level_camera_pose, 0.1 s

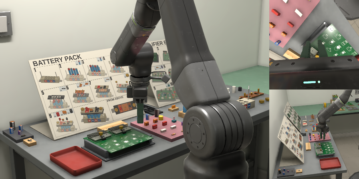R 13 462 1288, -1 100 0, -3 0 -100, 20. Base. Camera 529, 0 27 96, 100 1 0
R503616572499600500497500400020 B500500500

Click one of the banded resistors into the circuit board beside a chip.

R510616572500600500512500401014
